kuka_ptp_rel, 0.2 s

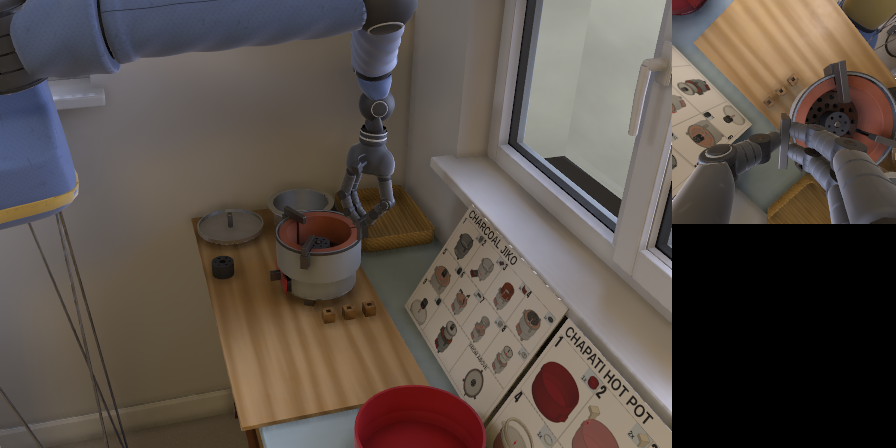R joints 99 27 -126 93 -61 11 38, 779 -178 1006, -10 -2 -100, -45 89 2, 6, tips 0 -14 176, 15 14 178, -15 14 177. Torso joints 926. Camera -96 -1410 1847, 47 73 -50, 84 -54 1

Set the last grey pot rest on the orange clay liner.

PTP_REL {A1 0.86, A2 -1.51, A3 -0.94, A4 0.02, A5 0.54, A6 0.18, A7 -15.72}
GRIP(0.0)
